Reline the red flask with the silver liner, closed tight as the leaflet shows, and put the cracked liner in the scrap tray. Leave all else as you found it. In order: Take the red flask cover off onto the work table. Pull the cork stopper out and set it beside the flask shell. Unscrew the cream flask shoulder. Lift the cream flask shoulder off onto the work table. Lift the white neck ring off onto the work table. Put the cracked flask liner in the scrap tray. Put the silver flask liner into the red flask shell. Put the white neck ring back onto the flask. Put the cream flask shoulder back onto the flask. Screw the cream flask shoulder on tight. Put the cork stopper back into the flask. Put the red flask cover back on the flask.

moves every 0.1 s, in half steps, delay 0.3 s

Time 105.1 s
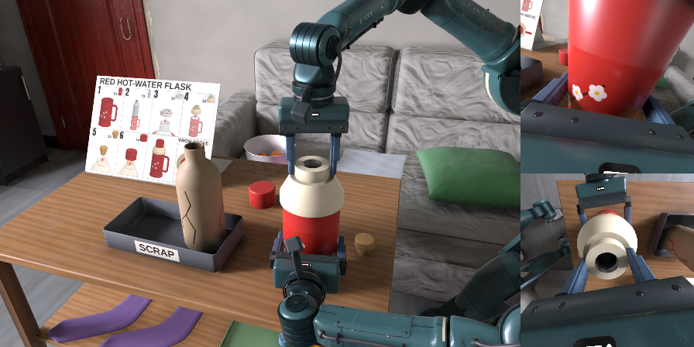C528 R518584407500600500400500509060e570513459 L519621411517505598598500483105e578601331

L500502500500498500500
hold
hold
hold
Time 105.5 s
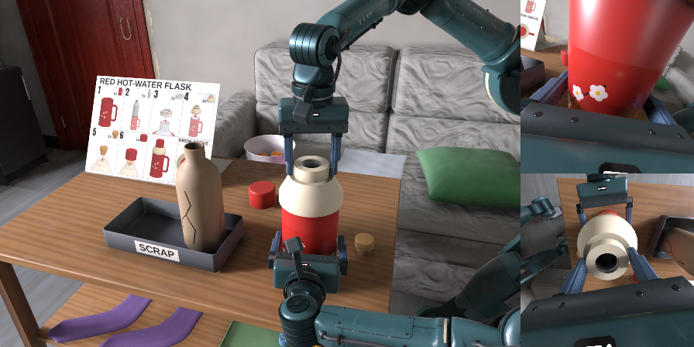C528 R518584407500600500400500504070e570513459 L518621412516505599599500484110e578601331

R500498500500498500500 L500500496
R500478500 L497498480
R502456501500490500500 L494498459
R512444507500456500500 L490496432
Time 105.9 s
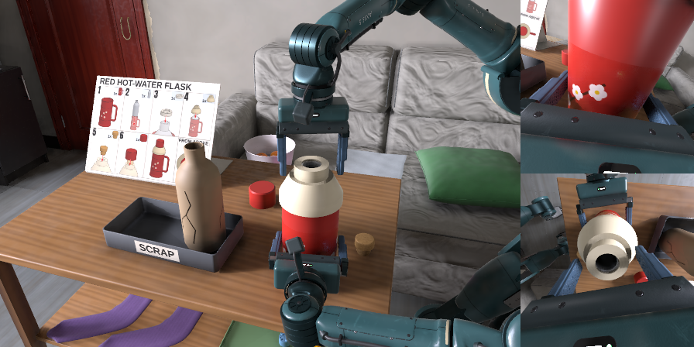C528 R518584407500600500400500504088e570513459 L518621412515505599599500485110e579602331

R527450514500418500479 L488494414
R546468526500400500500 L487484405
R561486536500396500500 L487474405
R566500540500398500500 L488468408e495468464
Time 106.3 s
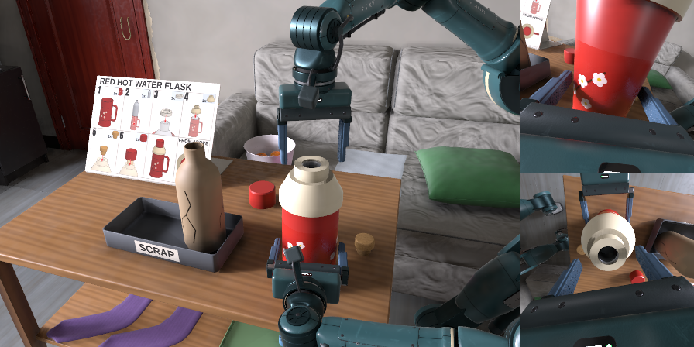C528 R519577407500600500400500491088e571511461 L517621403515505599599501485110e579601327

R565508538501398498500 L489466412e493466467
R560516534501398498500 L491472428e493474478
R556522532501396498500 L494480448e494484487
R549530529501396498500 L497490475
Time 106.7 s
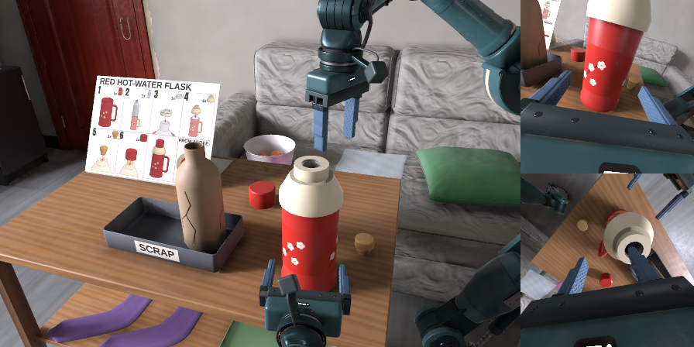C528 R530573414499600500433500426067e575508475 L514616384515505599599500485110e579596320

R541536526501396498500 L499496491
R533546521500398500500
R528552517500398500500
R521560512501396498500e488540521
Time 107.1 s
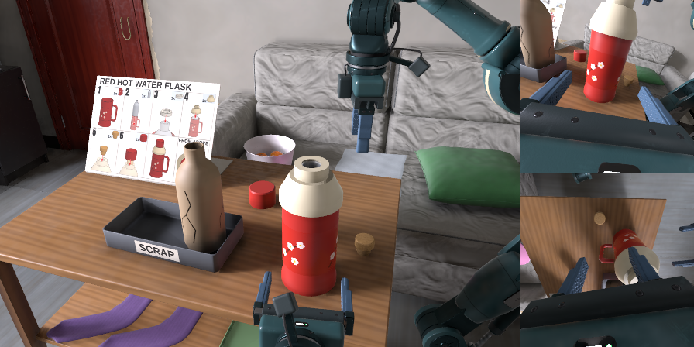C528 R542577420500600500502500400067e576512487 L512612372515505599599501485110e578592316

R514566508501396498500e484540513
R509574504500398500500e481546510
R506580502500398500500e479550505
R502584501501396498500e478552500
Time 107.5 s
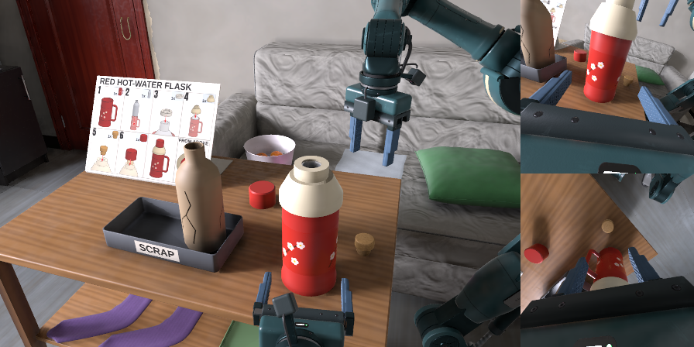C528 R549588424499600500570501428067e574521494 L512611372515505599599501485110e578592316

R498584499501396498500e480552497
R498584499500396500500e482554497
R500582500498398499500e484550496
R500574500500410500500e486540491
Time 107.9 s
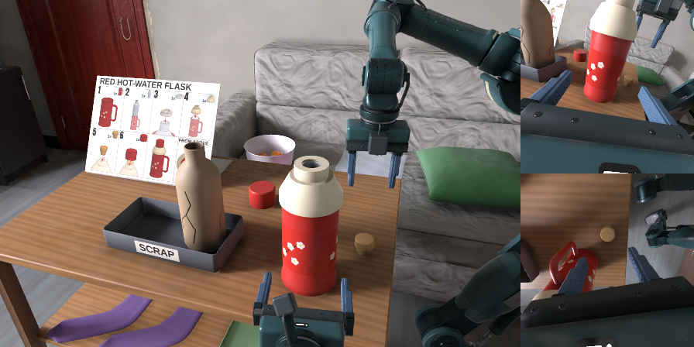C528 R550602425499600500599501485067e570531495 L512612372515505599599501485110e578592316

R500558500500430500500
R500532500500460500500
R500510500500484500500
R500500500
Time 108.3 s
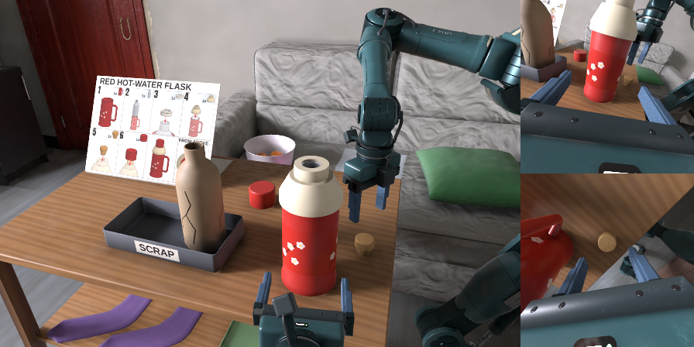C528 R550621425500600500578500562067e566541494 L512612372515505599599501485110e578592316

hold
hold
hold
R500516500
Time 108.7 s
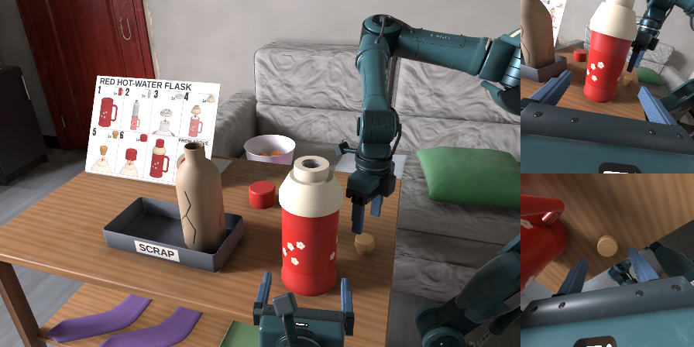C528 R550625424500600500565500576067e566543493 L512612372515505599599501485110e578592316

R500534500
R500550500
R499552502
R500548500
R500536500
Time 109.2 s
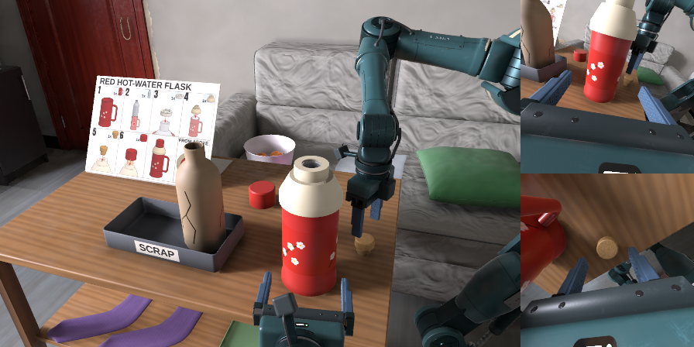C528 R550629424500600500566500576067e565545493 L512612372515505599599501485110e578592316

R500520500
hold
hold
R500498500500502500460
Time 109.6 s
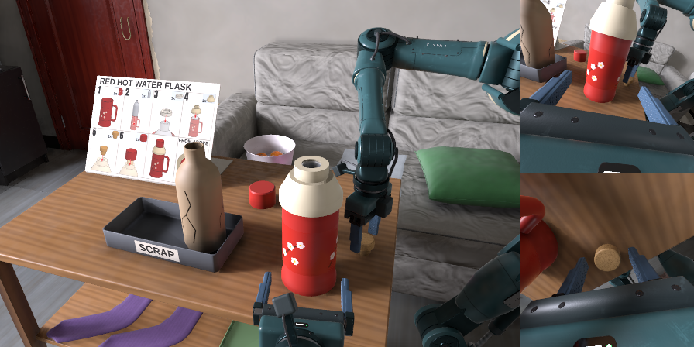C528 R550638425500600500565500576067e564551492 L512612372515505599599501485110e578592316

R500498500500502500460
R500500500500500500460
R500500500500500500460
R500500500500500500460
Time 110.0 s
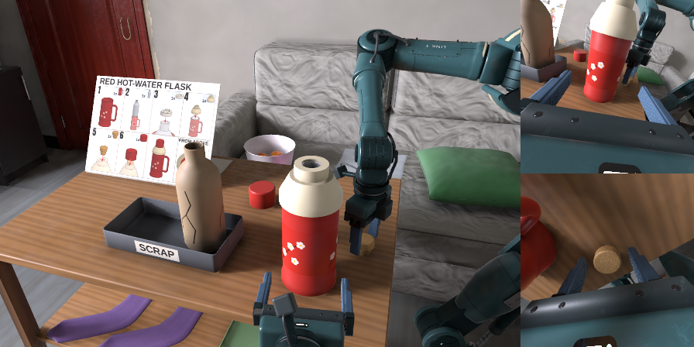C528 R550639425500600500566500575066e564551491 L512612372515505599599501485110e578592316

R500500500500500500490
R500500500500500500490
R500500500500500500490
R500500500500500500490
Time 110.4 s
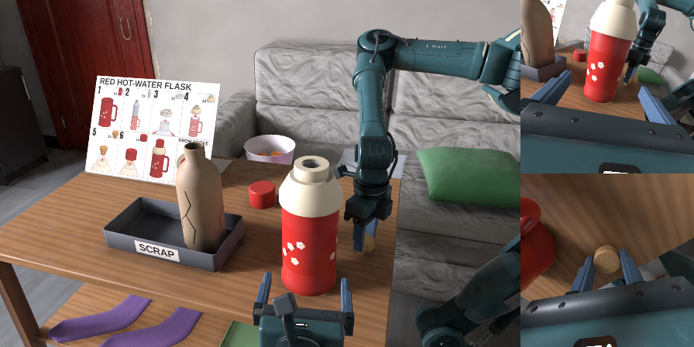C528 R550639425500600500566500575040e564551491 L512612372515505599599501485110e578592316

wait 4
R500476500
R500448500
R500418500e511450515
R500400500e514442514
R500390500e518442515
R502388501e519444512
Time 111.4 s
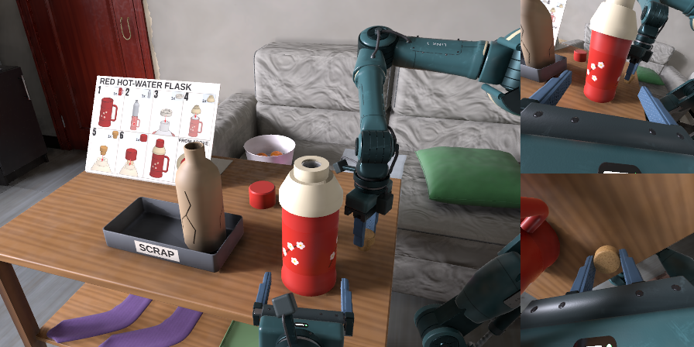C528 R550634425500600500566500575040e564549493 L512612372515505599599501485110e578592316

R500388500
R500386500
R500388500
R497388497
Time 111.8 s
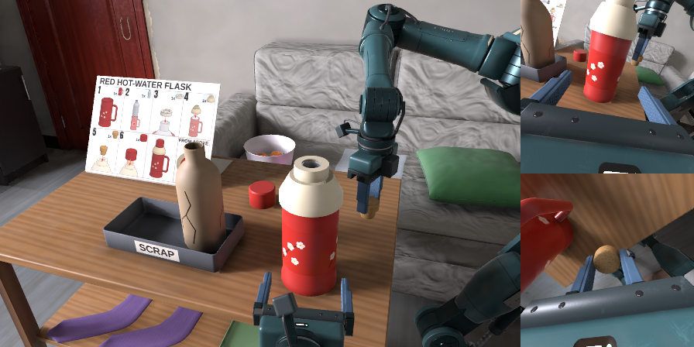C528 R550612425500600500566500575040e568537496 L512612372515505599599501485110e578592316

R488390491e515454489
R476396484e509454476
R454408474e497464456
R435426462e487476439
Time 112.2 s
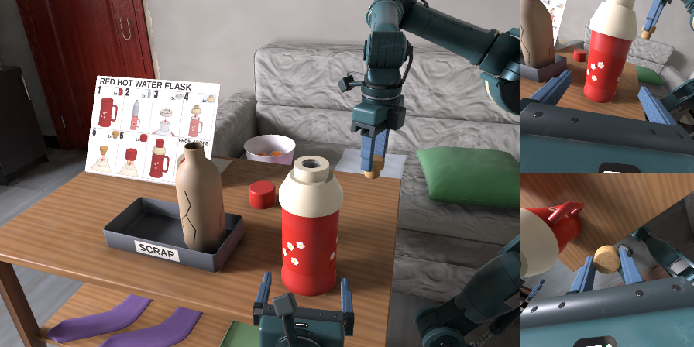C528 R550588425500600500566500575040e572527497 L512612372515505599599501485110e578592316

R418450452e478488423
R409472446e471500412
R406494445e470512405
R409512446499500502500e474522406
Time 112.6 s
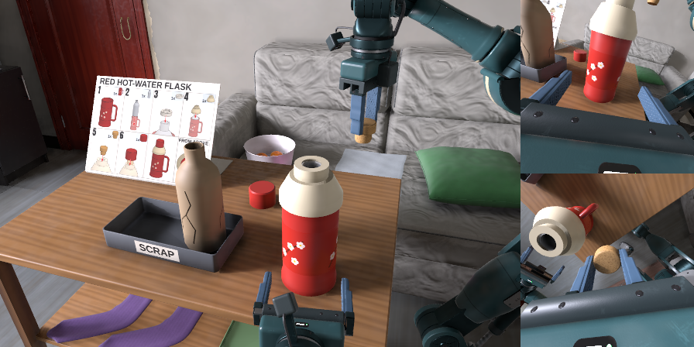C528 R541568419500600500566500575040e572519488 L512612372515505599599501485110e578592316

R437534463e482526440
R468546483
R489534496
R498514499
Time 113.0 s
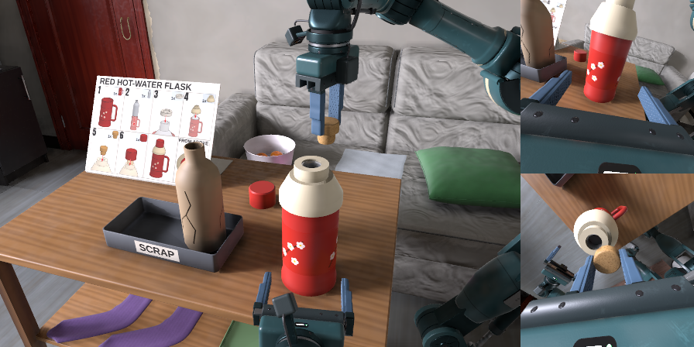C528 R522565408501600500566499575040e566521469 L512612372515505599599501485110e578592316

hold
R499502502
hold
hold
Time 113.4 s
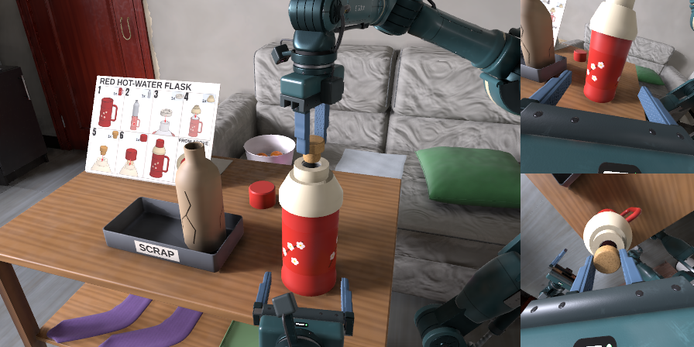C528 R518572406500600500566500575040e564524466 L512612372515505599599501485110e578592316

hold
R498502499
hold
hold
hold
